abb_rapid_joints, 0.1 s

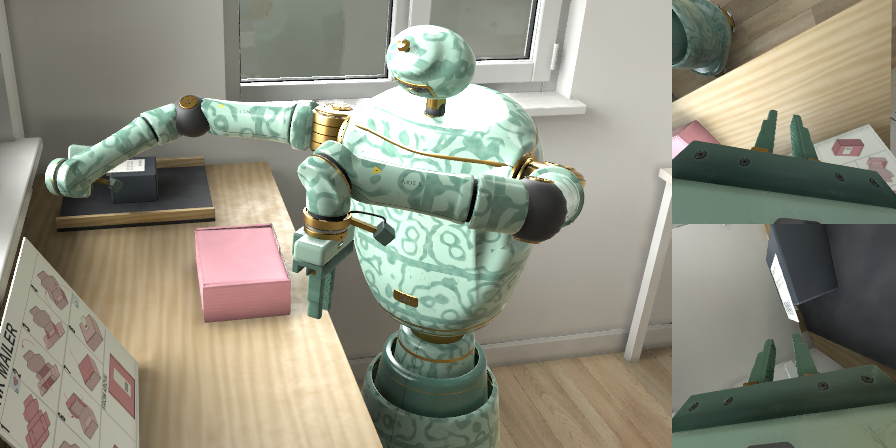R joints 111 68 -127 55 104 -144 94, 339 -765 131, -71 -65 -26, 26 10 -96, 25. L joints 121 20 -93 79 142 -116 20, 567 88 210, 7 -1 -100, 97 21 7, 20. Torso joints 241. Base. Camera 1351 681 839, -72 -53 -45, -60 80 4
T_ROB_R: MoveAbsJ [110.7,67.9,-126.7,55.3,104.0,-144.1,93.5], vmax, fine, tool0;
T_ROB_R: g_MoveTo 24.9;
T_ROB_L: MoveAbsJ [121.3,20.1,-93.1,79.3,142.0,-115.5,20.0], vmax, fine, tool0;
T_ROB_L: g_MoveTo 20.1;
Set_torso [240.9];
Set_base [0.0,0.0,0.0];

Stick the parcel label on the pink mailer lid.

T_ROB_R: MoveAbsJ [106.1,67.6,-126.9,52.8,99.1,-137.6,90.5], vmax, fine, tool0;
T_ROB_L: MoveAbsJ [121.3,20.1,-93.1,79.2,142.0,-115.6,20.0], vmax, fine, tool0;
